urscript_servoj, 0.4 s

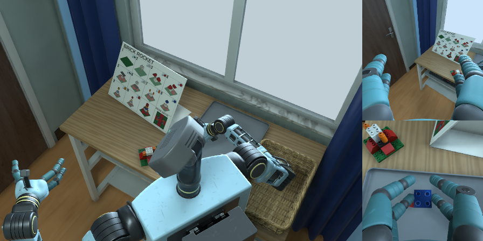R joints -10 39 2 110 55 -60 64, 478 -295 87, 52 34 -78, 55 -84 0, 22, tips 19 -19 131, 19 19 131, -19 22 132, -19 -22 132. L joints 1 42 69 143 98 -93 88, 346 340 512, 87 -40 -27, -43 -90 -6, 112, tips 19 66 131, 19 -66 131, -19 -66 131, -19 66 131. Torso joints 772. Base. Camera -402 297 1467, 55 -33 -76, -51 -86 0
servoj([-0.1830, 0.6889, 0.0347, 1.9175, 0.9605, -1.0537, 1.1250]) # right
rq_move(206) # right
set_thumb([0.019, -0.019, 0.131]) # right
set_index([0.019, 0.019, 0.131]) # right
set_middle([-0.019, 0.022, 0.132]) # right
set_ring([-0.019, -0.022, 0.132]) # right
servoj([0.0261, 0.7304, 1.1974, 2.5038, 1.7169, -1.6166, 1.5416]) # left
rq_move(0) # left
set_thumb([0.019, 0.066, 0.131]) # left
set_index([0.019, -0.066, 0.131]) # left
set_middle([-0.019, -0.066, 0.131]) # left
set_ring([-0.019, 0.066, 0.131]) # left
set_torso([0.772])
set_base([0.000, 0.000, 0.0000])

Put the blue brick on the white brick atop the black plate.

servoj([0.1793, 0.5990, -0.2662, 1.7655, 1.0238, -1.1838, 0.9435]) # right
set_thumb([0.019, -0.018, 0.131]) # right
set_middle([-0.019, 0.010, 0.128]) # right
set_ring([-0.019, -0.009, 0.128]) # right
servoj([0.0265, 0.7299, 1.1984, 2.5032, 1.7183, -1.6175, 1.5408]) # left
set_base([0.000, 0.000, -0.0001])
